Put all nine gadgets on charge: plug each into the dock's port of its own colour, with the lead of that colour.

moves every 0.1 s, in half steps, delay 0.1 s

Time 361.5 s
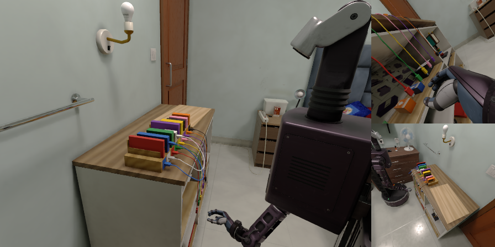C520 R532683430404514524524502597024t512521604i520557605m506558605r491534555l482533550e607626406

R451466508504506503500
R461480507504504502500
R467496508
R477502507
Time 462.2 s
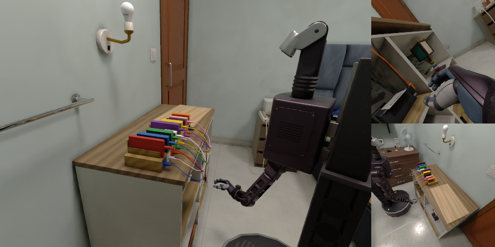C520 R550685492404513524523495597022t512522604i520557605m505557605r492534555l482533550e619626459

R465474506494516503500
R457470509494520503500i500502500
R457472509494520503500
R461484511496512502500
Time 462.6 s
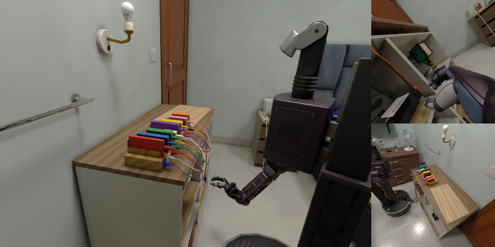C520 R544681494406512533533498594027t512520604i520559605m505559605r492534555l482533550e617626459

R467496510
R477502509
R487502506
R492500501
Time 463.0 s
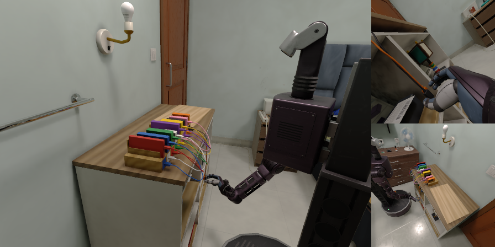C520 R537679497408512538538500593027t512520604i520559605m505560605r492534555l482533550e611626458

hold
R498500500
hold
hold
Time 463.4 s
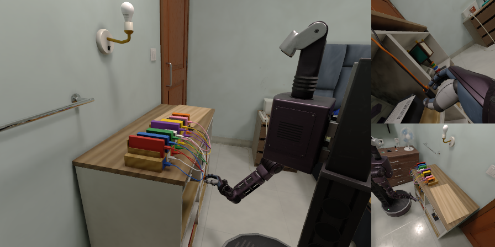C520 R536679497408512537538500593027t512520604i520559605m505560605r492534555l482533550e610626458

R500500498
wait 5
R500498498
hold
hold
R498500498
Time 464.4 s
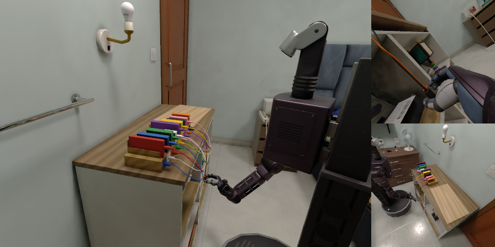C520 R536679497408512537538500593027t512520604i520559605m505560605r492534555l482533550e610626458

Rt500505500i500495500m500496500
hold
Rt500505500i500495500m500496500
Rt500504500i500495500m500495500
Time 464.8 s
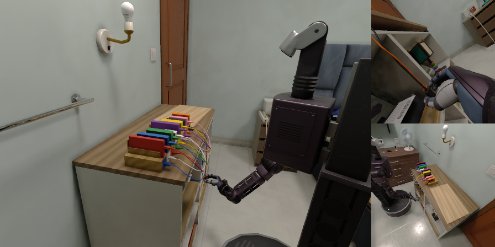C520 R536679497408512537538500593020t512523604i520555605m505556605r492534555l482533550e610626458

Rt500503500i500495500
Rt500504500i500495500m500495500
Rt500504500i500495500m500495500
Rt500504500m500495500
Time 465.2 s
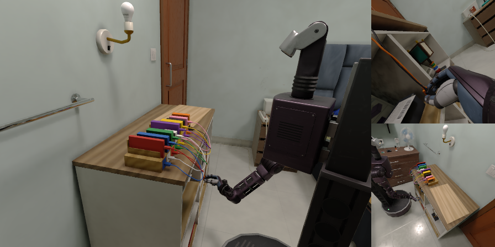C520 R536679497408512537538500593011t512527604i520550606m505551605r492534555l482533550e610626458

Rt500501500i500498500m500499500
Rt501507498i499497499m500498499l500500499
Rt501512496i499495498m499496498r500500498l500500498
Rt502515495i498493497m499494497
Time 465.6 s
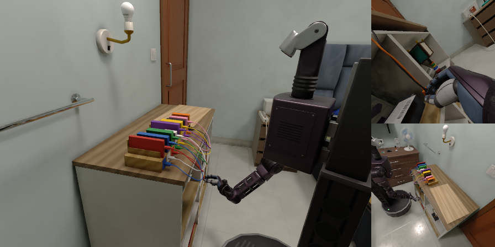C520 R536679497408512537538500593010t512527605i520549606m506550606r492534555l482533550e610626458

Rr500500497l501500498
Ri498491497m500493497l501500498
Rr500500498
Rr500500498l500500498
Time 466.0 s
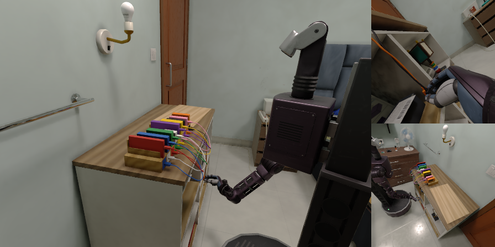C520 R536679497408512537538500593008t513528604i519549606m505550605r492534552l483533547e610626458

hold
Rt501514495i499492497r500500498l500500498
hold
Rr500500498l500501498
hold
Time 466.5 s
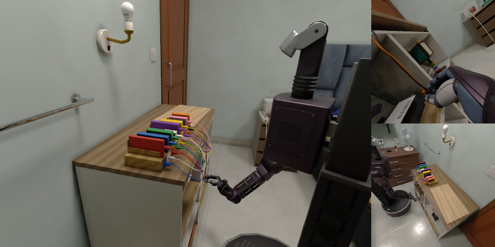C520 R536679497408512537538500593008t512528604i520548606m505549605r492533550l482533545e610626458

hold
R508496497t502518494i498491497m499492497r500501499l500501499
R517490494497502504500m499492496
R531480490482502518500i498490496
